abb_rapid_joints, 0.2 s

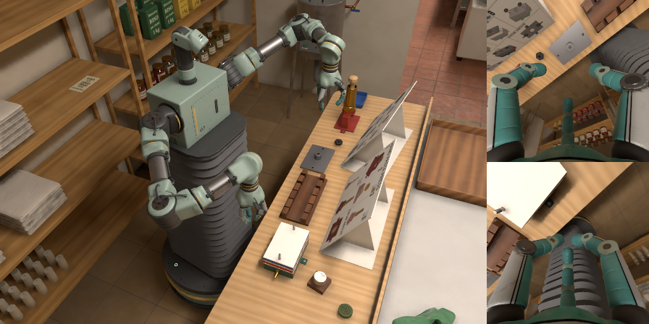R joints 81 45 -71 113 -139 130 -7, 452 -219 182, 0 0 -100, -89 -45 0, 14, tips 0 -15 147, 13 8 147, -13 8 146. L joints 131 59 -115 105 -107 117 -86, 431 350 318, 0 0 -100, 0 -100 0, 70, tips 0 43 147, 37 -22 147, -37 -21 147. Torso joints 386. Base. Camera 1027 -962 1278, -46 58 -67, 81 59 -5
T_ROB_R: MoveAbsJ [80.6,45.2,-71.4,113.3,-138.7,130.1,-6.8], vmax, fine, tool0;
T_ROB_R: g_MoveTo 13.7;
T_ROB_R: Set_thumb [0.0,-14.9,146.6];
T_ROB_R: Set_index [12.5,7.5,146.5];
T_ROB_R: Set_middle [-13.0,7.5,146.1];
T_ROB_L: MoveAbsJ [130.9,59.1,-115.4,105.4,-107.1,116.8,-86.4], vmax, fine, tool0;
T_ROB_L: g_MoveTo 69.8;
T_ROB_L: Set_thumb [0.0,42.7,146.8];
T_ROB_L: Set_index [37.3,-21.8,146.7];
T_ROB_L: Set_middle [-37.2,-21.3,146.7];
Set_torso [385.6];
Set_base [0.0,0.0,0.0];

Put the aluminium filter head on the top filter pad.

T_ROB_R: MoveAbsJ [80.6,45.2,-71.4,113.3,-138.7,130.1,-6.7], vmax, fine, tool0;
T_ROB_R: g_MoveTo 13.9;
T_ROB_R: Set_thumb [0.0,-14.4,146.6];
T_ROB_R: Set_index [12.7,7.7,146.6];
T_ROB_R: Set_middle [-12.7,7.6,146.1];
T_ROB_L: MoveAbsJ [131.0,59.2,-115.5,105.4,-107.1,116.8,-86.5], vmax, fine, tool0;
T_ROB_L: g_MoveTo 70.3;
T_ROB_L: Set_thumb [0.0,42.5,146.6];
T_ROB_L: Set_index [37.6,-22.0,146.7];
T_ROB_L: Set_middle [-37.6,-22.0,146.7];
Set_base [7.6,-55.6,0.1];
